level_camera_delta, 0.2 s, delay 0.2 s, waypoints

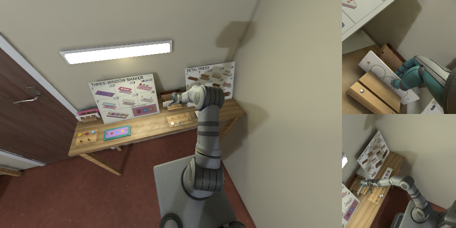R 23 662 655, -7 97 23, -25 -24 94, 12, tips 13 27 104, 17 51 105, 4 51 105. Base. Camera 1543, 0 79 62, 100 0 0

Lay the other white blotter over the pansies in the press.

R500500500500499499489t500506500i500491500m500492500 B500500500
